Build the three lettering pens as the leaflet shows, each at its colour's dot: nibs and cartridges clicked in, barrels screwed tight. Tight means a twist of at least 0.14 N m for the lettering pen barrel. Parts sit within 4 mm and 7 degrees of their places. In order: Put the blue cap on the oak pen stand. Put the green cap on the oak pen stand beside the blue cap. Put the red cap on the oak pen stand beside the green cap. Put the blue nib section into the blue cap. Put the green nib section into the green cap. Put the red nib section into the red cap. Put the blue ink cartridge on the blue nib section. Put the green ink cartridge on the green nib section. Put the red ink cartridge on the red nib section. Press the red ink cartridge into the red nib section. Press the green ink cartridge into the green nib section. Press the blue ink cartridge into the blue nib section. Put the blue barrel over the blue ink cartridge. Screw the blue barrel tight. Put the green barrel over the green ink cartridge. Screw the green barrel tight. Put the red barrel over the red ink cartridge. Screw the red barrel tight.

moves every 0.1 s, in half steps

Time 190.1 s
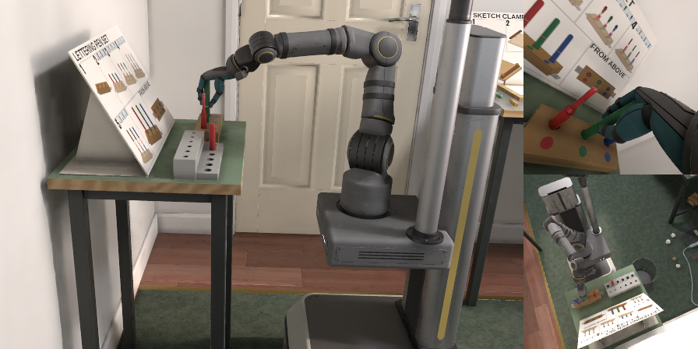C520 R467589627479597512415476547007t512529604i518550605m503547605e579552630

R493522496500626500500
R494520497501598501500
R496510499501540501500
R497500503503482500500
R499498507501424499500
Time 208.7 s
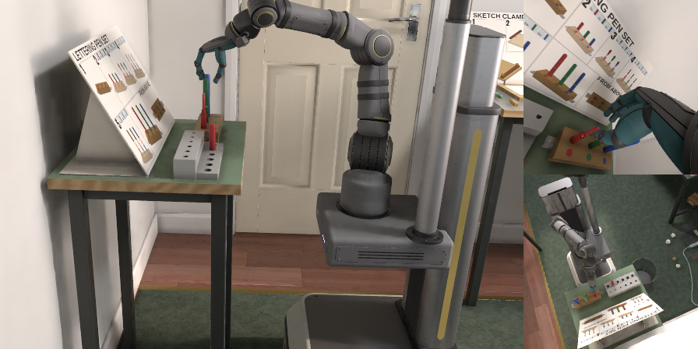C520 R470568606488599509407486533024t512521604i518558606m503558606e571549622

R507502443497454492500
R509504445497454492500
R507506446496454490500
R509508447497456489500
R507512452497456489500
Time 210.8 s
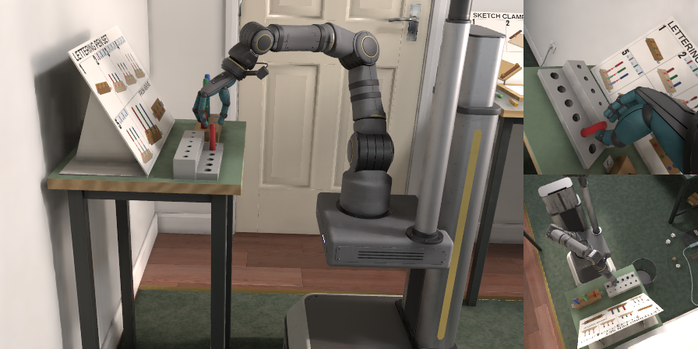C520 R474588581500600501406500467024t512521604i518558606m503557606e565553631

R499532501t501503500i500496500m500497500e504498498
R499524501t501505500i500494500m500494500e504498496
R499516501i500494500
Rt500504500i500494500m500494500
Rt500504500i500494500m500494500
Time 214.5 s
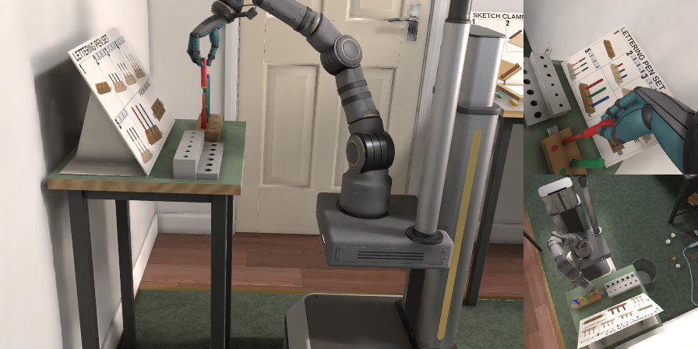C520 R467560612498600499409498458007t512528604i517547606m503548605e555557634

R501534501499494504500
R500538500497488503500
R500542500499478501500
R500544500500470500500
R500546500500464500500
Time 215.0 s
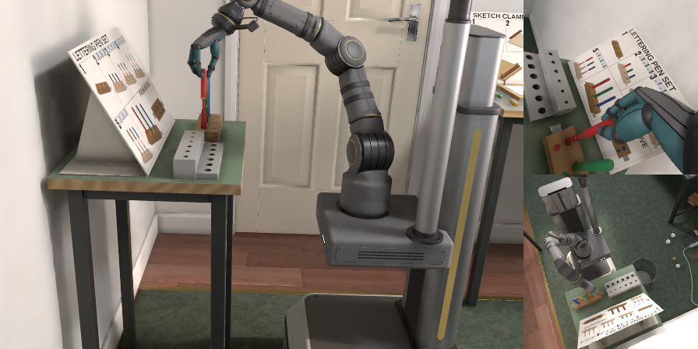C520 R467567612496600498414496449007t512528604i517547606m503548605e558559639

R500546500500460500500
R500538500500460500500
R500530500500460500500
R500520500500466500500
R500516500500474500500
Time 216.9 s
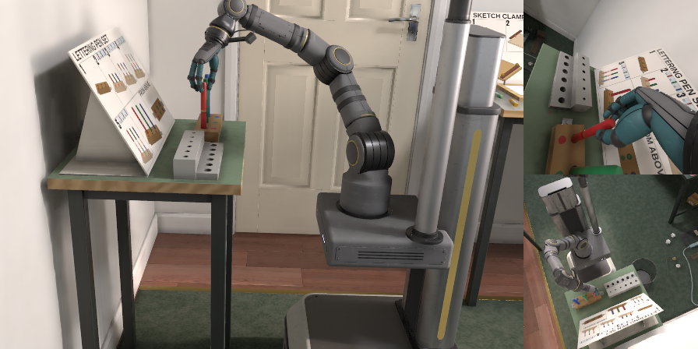C520 R467575612497600497437496423023t512521604i518556605m503556606e551566645

Ri500502500m500501500
R500508503501498499500
R499514504504496496500e486508500
R497526506501492496500
R497536506497488500500
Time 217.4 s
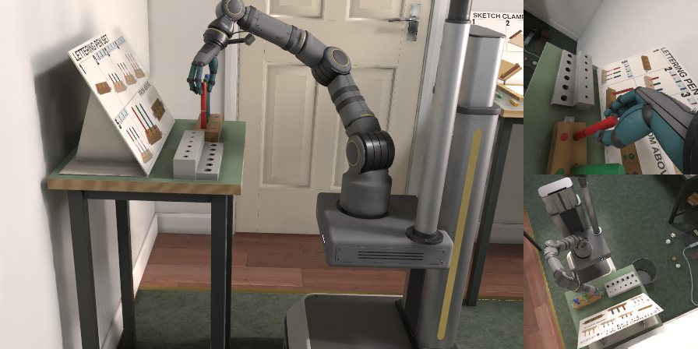C520 R467577613499600498439498421024t512521604i518558605m503558606e550567645

R500544506489486506500
R503548506482486513500
R503546506476488516500
R503542506475488518500
R503532503478490515500t500505500i500496500m500494500
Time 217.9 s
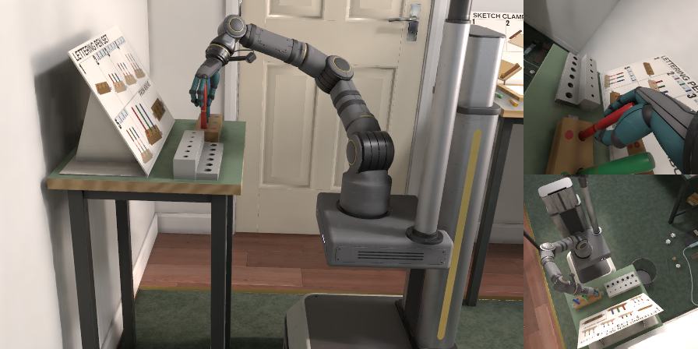C520 R467586614490598484447482417024t512521604i518558605m503557606e554574654

R501524501
R500514500t500505500i500496500m500494499
R500508500497500500500t500504500i500496500m500494499
Rt500504500i500496500m500495500
Rt500504500i500495500m500495500
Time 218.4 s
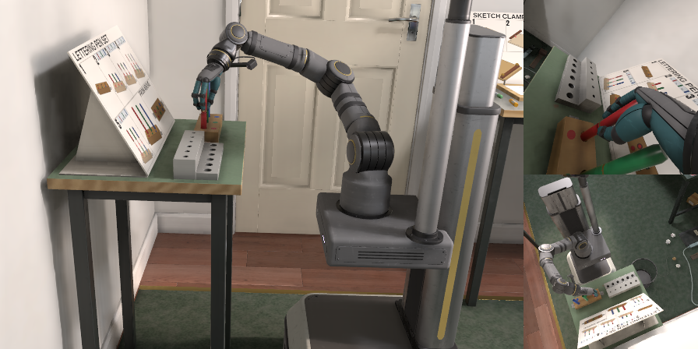C520 R467588613488597479449476417011t512527605i518552605m503549606e555578657

Rt500499500i500497500m500501500
Rt501505499i500498499m500498499
Rt501510497i499495498m501497498
Rt502514495i499493497m501494497
hold
Ri500492497m500494498
R500506500500506500500t501512496
R500514500500530500500
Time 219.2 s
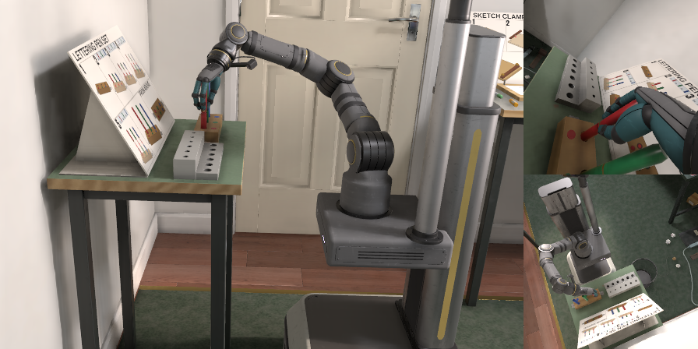C520 R467588614488597479449476417007t513529604i518550605m503548605e555578657

R501520499500564500500
R503518497501602499500
R504516496501630499500
R503516494501642501500
R501518493500644500500e577380289
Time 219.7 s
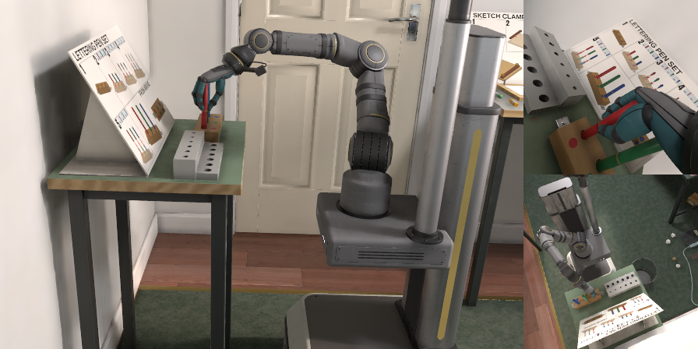C520 R468588614477597493408476469007t513530604i518550605m503548606e578559642

R497524492501640499500e522418306
R493526493500640497500e470452355
R491526495500644497500e427474389
R490524499501650499500e392488381
R493524499503644500500e386504353
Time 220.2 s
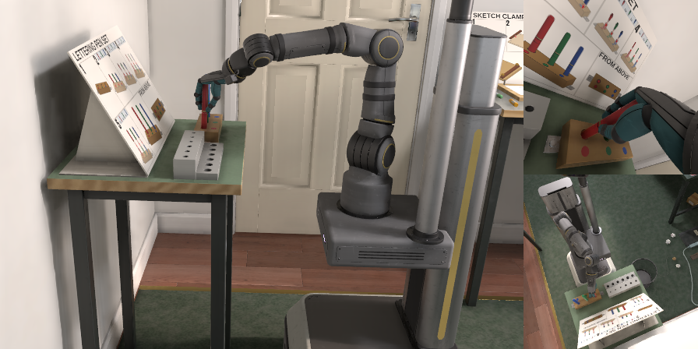C520 R467588613482598513424478561007t513530604i518551605m503548605e573547612

R496522499506628500500e393524331
R499514499506572500500e441522385
R500500500504504501500
R502496504503436500500
R502498507501394499500e578488688
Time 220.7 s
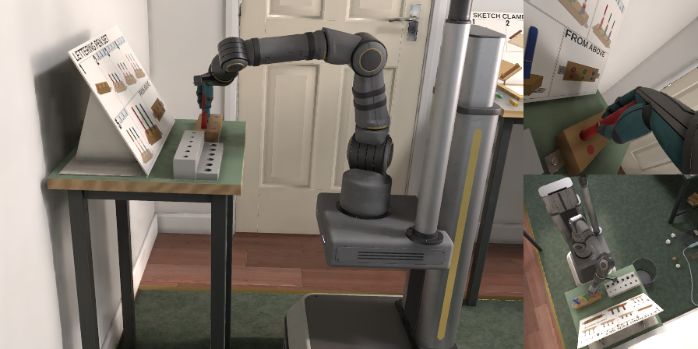C520 R467588613489597521454476586007t513529604i518550605m503547605e564548598

R502502507501368499500
R502502504500356500500e566552723
R502500504499350501500
R500498506499346501500e504620702
R499500507499346501500
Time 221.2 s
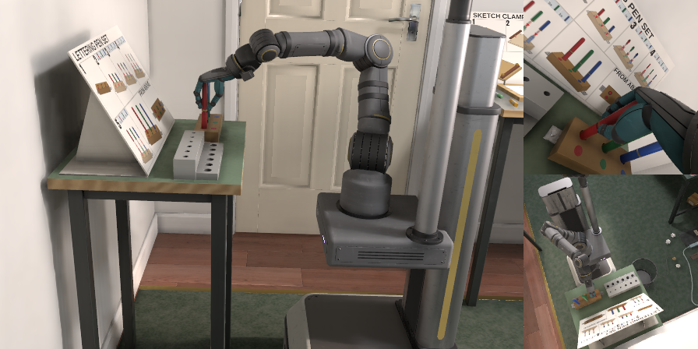C520 R467587613478597503403478508007t513529604i518550605m503547605e575559642

R495504509499344501500
R493510507497352500500
R493516504497368500500
R494520500497412500500
R499524499497482500500e480526506
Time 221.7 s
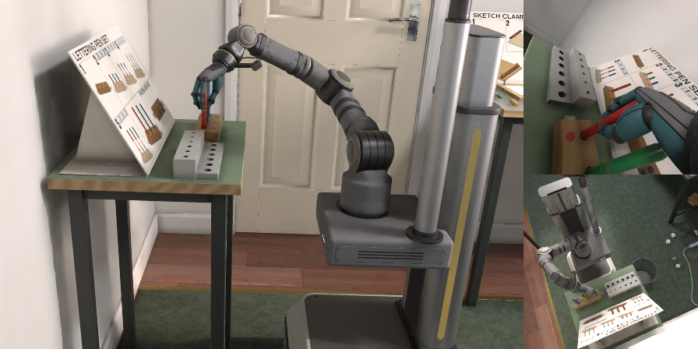C520 R467588614485597482439476424007t513529604i518550605m503547605e554586662

R501522499500552500500e558472503
R504518496501608499500e616412480
R503516494501636499500
R501516493500650500500
R500520492499652501500e576336321
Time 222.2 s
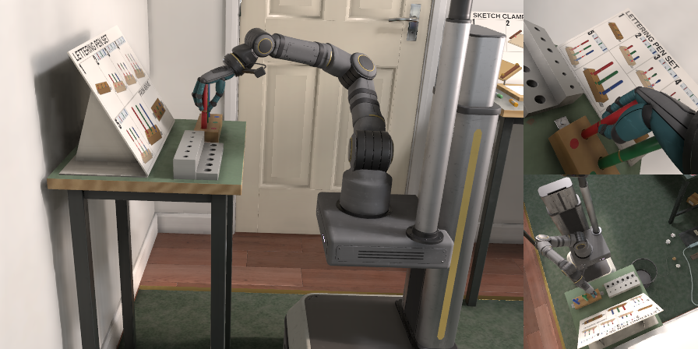C520 R467588614478597495405477477006t513530604i518551605m503548605e572568653

R497520492500654500500e520364296
R494520494501652501500e472402288
R493520496503648500500
R493522499504640501500
R496520499504626501500
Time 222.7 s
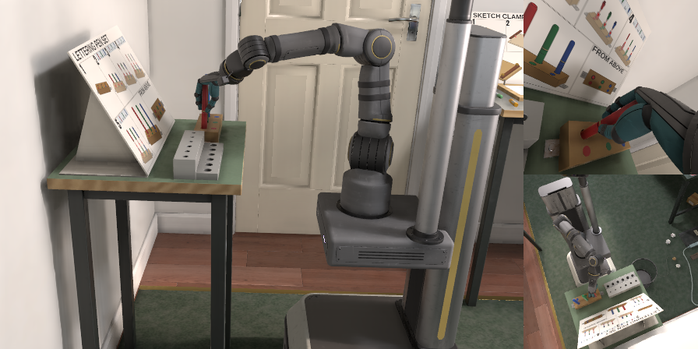C520 R467588613485597517433477571007t513530604i518551605m503547605e569547611

R496516499504598501500
R497506500501536501500
R499498504500472500500
R502498507500420500500
R502500507500396500500e565498711
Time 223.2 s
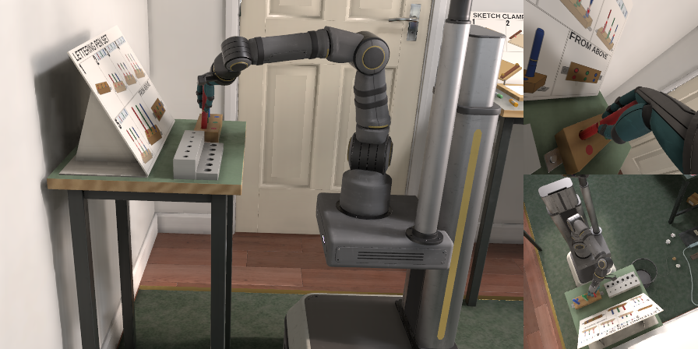C520 R467587613488597520448477582007t513529604i518550605m503547605e566548602

R499504504500378500500
R500502506500366500500
R500502506499354501500e533598706
R502500507499348501500
R497502509497346503500
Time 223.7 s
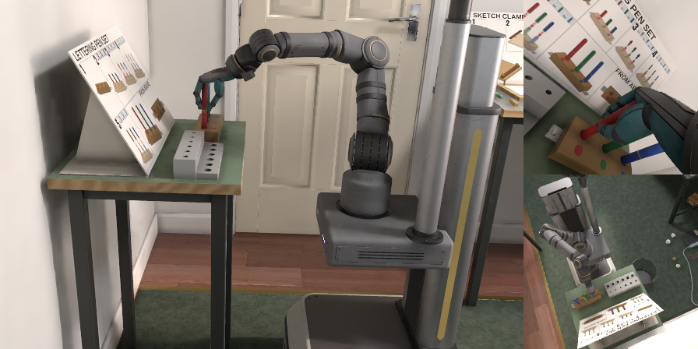C520 R467587613478598502403478505007t513530604i518551605m503547605e574561645

R496502507497346503500
R492508506496356502500
R493512504497372500500
R496512502499404501500
R497508500499444501500
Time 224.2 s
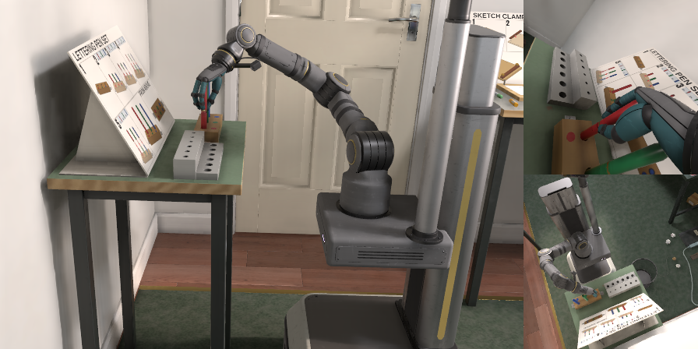C520 R467588614486597481441476423007t513530604i518550605m503547605e552588662

R500504500500476500500
hold
Rt500508497i499494498m500497498
hold
hold
R500514497500532500500t500508498e533496512
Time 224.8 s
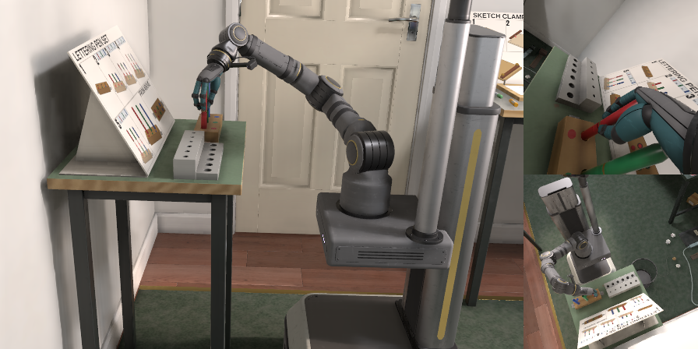C520 R467588614488597480449476417007t513529604i518551605m503548605e549589661

R500522497500566500500
R503520497500606500500
R503518494500630500500t501510497i499493498e633378461
R501518493500644500500t501512496m501496498e626338402
R500518492500650500500i499491497e594326346
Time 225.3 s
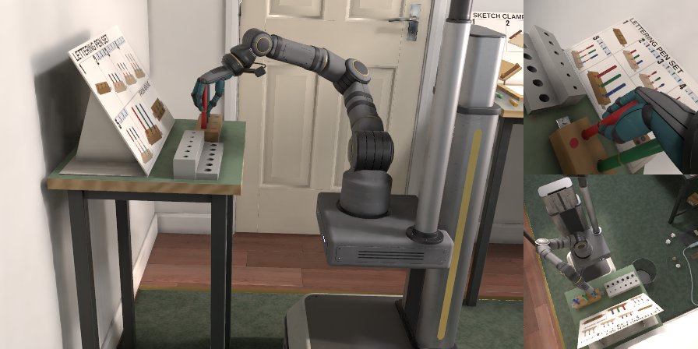C520 R467588613478597493408477469007t513530604i518551605m503548605e569573657

R498520493500652500500m501495498e546340304
R496522493501654501500e495374285
R494522494503646500500e458412280
R493522496503638500500
R494520500503626500500
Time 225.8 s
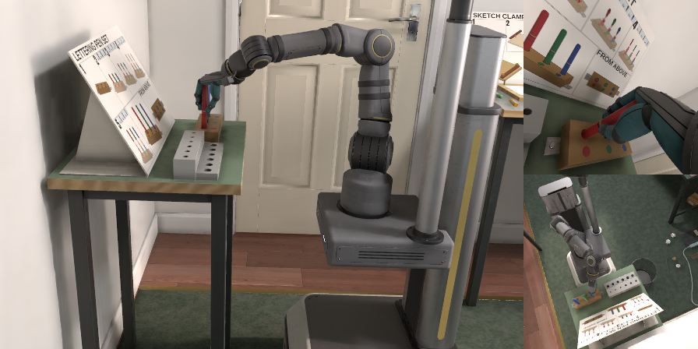C520 R467588613483597515427477565007t513530604i518551605m503548605e570548616

R496518499504614501500
R496514499
R497502500503508500500
R499498504501448499500
R500500506499408499500e566482689
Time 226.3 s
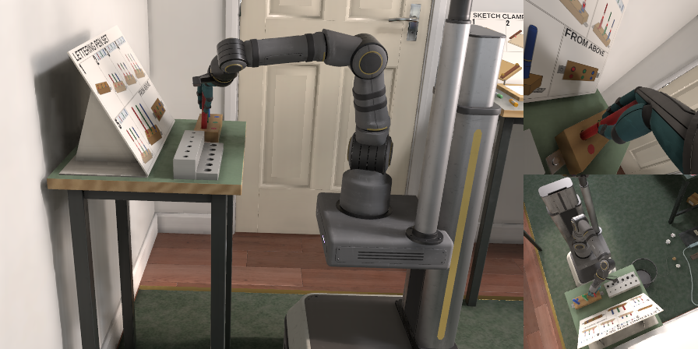C520 R467588613490597522456476586007t513529604i517550605m503547605e564549595

R500502506500390500500
R502500504499376501500e566534706
R502500504499362501500
R503500506499352501500
R500500508499348501500
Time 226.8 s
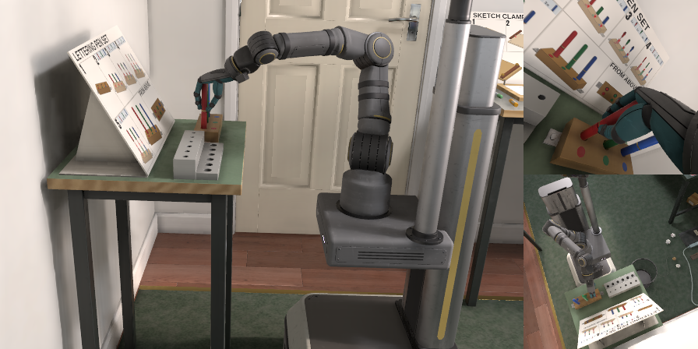C520 R467588613478597505405478520007t513529604i517550605m503547605e575556638

R497502509499346501500
R493504507499346501500
R492510506497358500500
R493514504497380500500
R496520502497440500500e434554506
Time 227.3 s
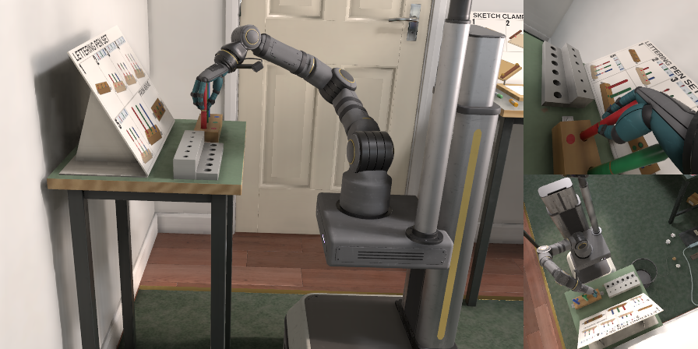C520 R467588613484597483434477429007t513529604i517550605m503547605e556586662

R501524499499510501500e514506508
R503522497500578500500e588448501
R504520496501622499500e629388466
R501520496499644499500
R500522494500650500500e602328355
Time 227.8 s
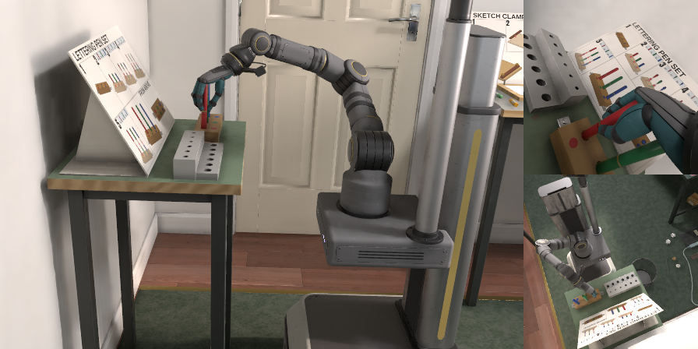C520 R467588613478597492409477465007t513529604i517550605m503547605e569574658

R498522493500652500500e553342316
R496524493500654500500
R493524496500648500500
R493524499503640500500
R494522500503630500500
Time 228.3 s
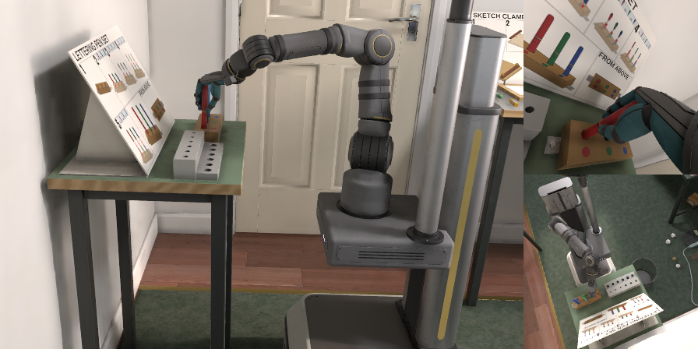C520 R467588613482597514424477561007t513529604i517550605m503547605e571548619

R496520499503618500500
R496518499503584500500
R497506500503522500500
R499500504501460499500
R502500507501416499500e560480681
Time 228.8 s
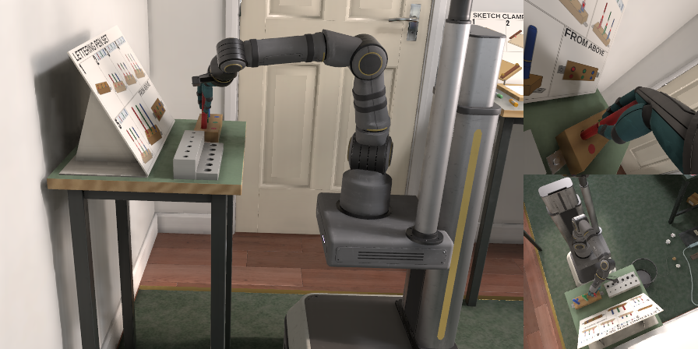C520 R467588613490597522457476587007t513529604i517550605m503547605e563549594

R500502506500394500500
R502502504499380501500e559534722
R502502504499366501500
R502502507499354501500e532598702
R500500508499348501500
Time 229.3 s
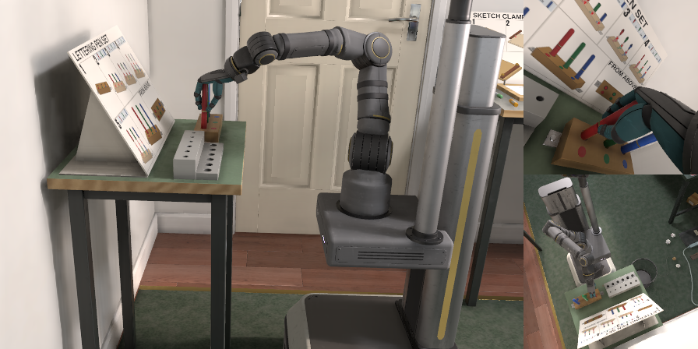C520 R467588613478597506406478524007t513529604i517550605m503547605e574556638

R497500509499346501500
R495502509499346501500
R493508507499356501500
R493512504497374500500e368612523
R496510502497408500500
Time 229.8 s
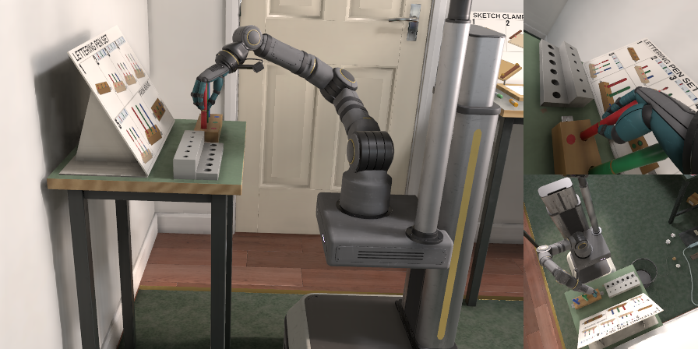C520 R467588613483597484432477430007t513529604i517550605m503547605e556586662

R497506500497448500500
R500504500
hold
hold
hold
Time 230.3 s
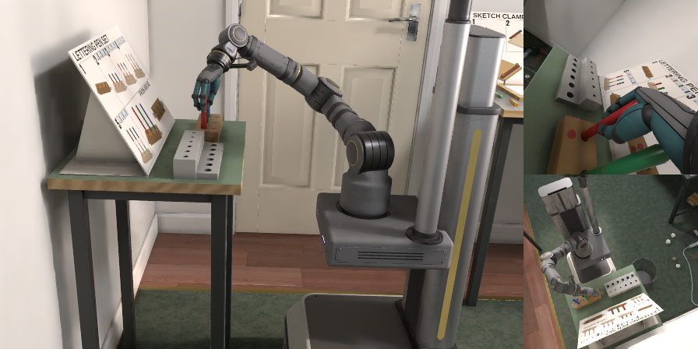C520 R467588613487597480450476417007t513529604i517550605m503547605e548590661

hold
R500504500499506499500
R500512500500532500500
R503518500501564499500
R504518498501604499500e617424501
R504516496500632500500e635376460
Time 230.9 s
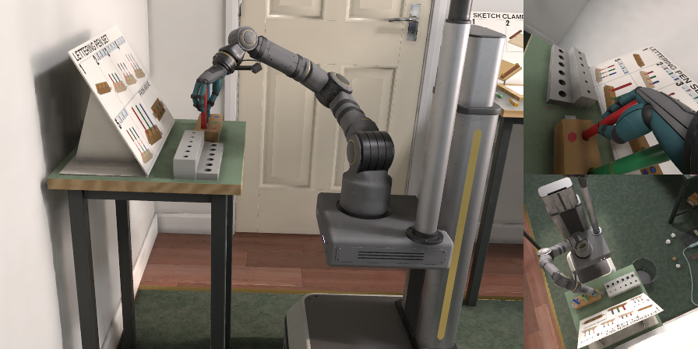C520 R467589613482597485428477434007t512529604i517550605m503547605e558585662

R503516494500648500500e629338402
R501516493500652500500e597324343
R498518493500654500500
R496520496500654500500
R494520497501648501500
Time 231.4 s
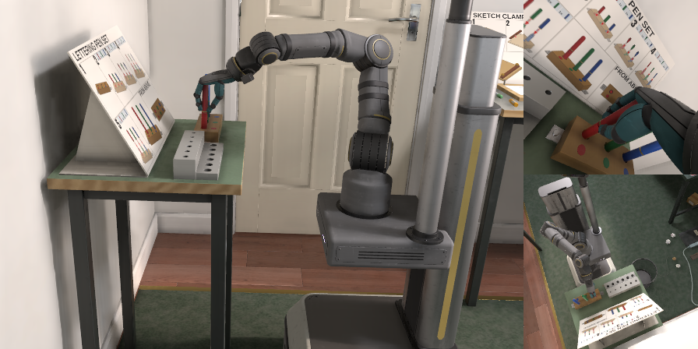C520 R467589613478597507407477530007t513530604i517551605m503548605e575554634

R493520499501638501500
R494520500503628500500
R496518499504616501500
R496512499504574501500
R497500500503508500500
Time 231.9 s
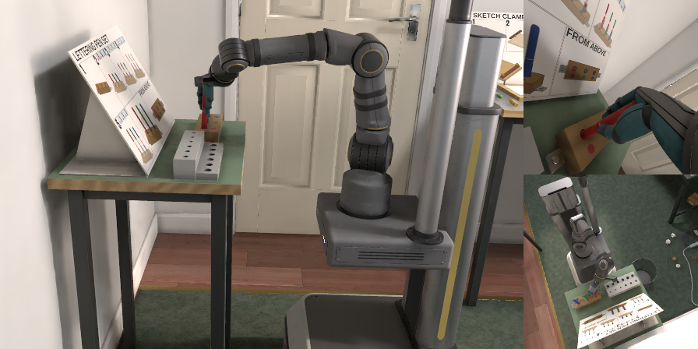C520 R467588612491597522462476590007t513529604i517550605m503547605e561550591

R500496506501450499500
R502496507500412500500e557484698
R500502506500396500500
R500502506499382501500
R502500504499368501500e544578715
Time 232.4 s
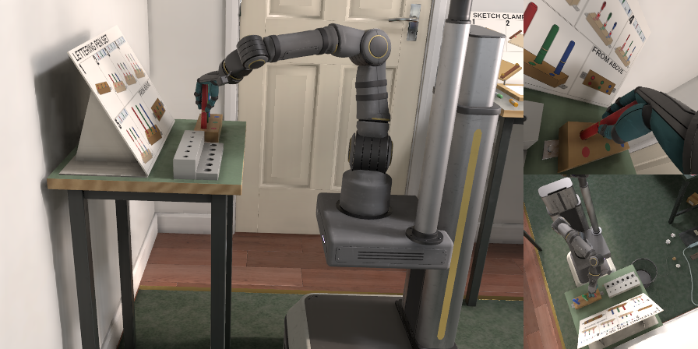C520 R467588613482597515421477557007t513529604i517550605m503547605e570550624

R502498507499356501500e525608700
R500498508499350501500
R497500509497346503500
R495502509496346502500
R493508507497358500500
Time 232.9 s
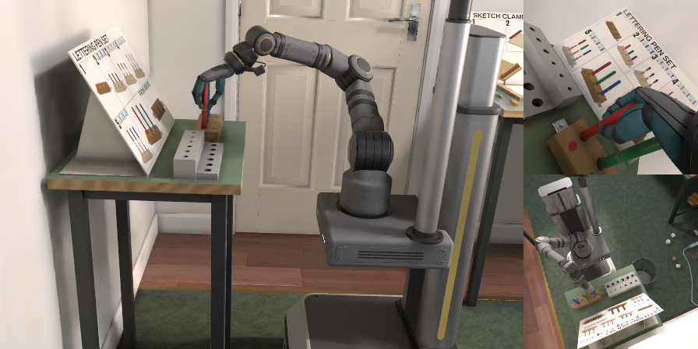C520 R467587613479597491411477460007t513529604i517550605m503548605e566577660

R493512504497378500500
R497518503497436500500
R500522500499504501500e507510507
R504520498500572500500e581456505
R506518497501618499500e621400477
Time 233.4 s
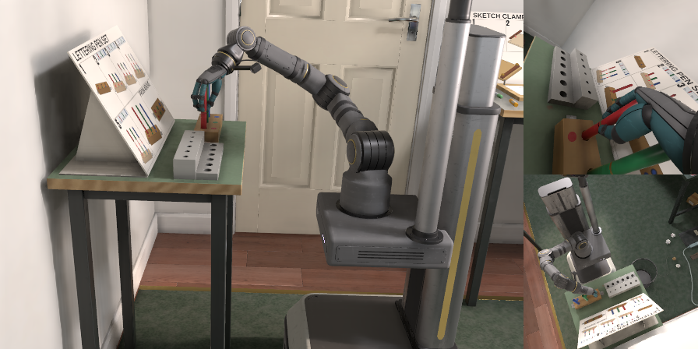C520 R467589613483597483431476431007t512529604i517550605m503547605e556588663

R504516496501642499500e631348426
R503516494500652500500e608324369
R498518493500654500500e565328322
R497520494501656501500e512354293
R494520494501648501500e471392281
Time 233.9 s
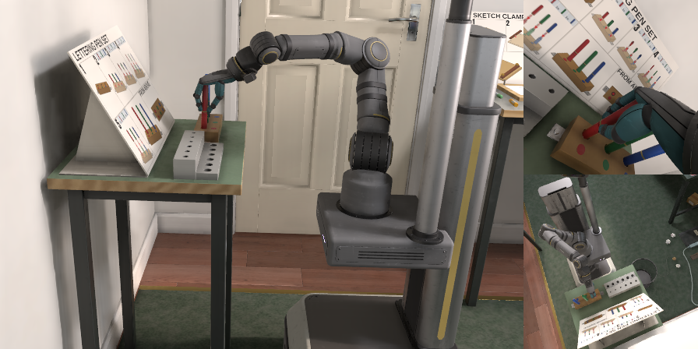C520 R467589613478597505406477524007t512530604i517551605m503548605e574556638

R494520497503638500500
R494518500503628500500
R496518502503618500500e429506261
R496516499504594501500
R496506502504534501500
